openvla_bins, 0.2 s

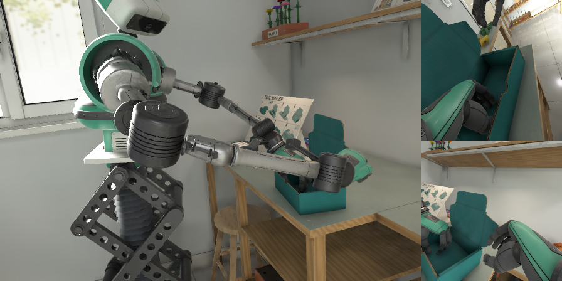R 324 92 775, 17 55 82, 72 -64 27, 18, tips 15 30 125, 21 63 125, 4 64 125, -12 64 122, -28 66 109. L 274 156 1001, 12 97 21, -79 -4 61, 19, tips 15 -29 124, 21 -63 125, 4 -64 125, -12 -63 122, -28 -66 109. Base. Camera 422, -9 -97 -23

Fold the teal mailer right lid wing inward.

135 125 125 151 153 155 49 128 128 128 128 128 128 128 128 128 128 128 128 128 128 128 128 128 128 128 128 128 49 127 127 128 128 128 128 128 128 128 128 128 128 128 128 128 128 128 128
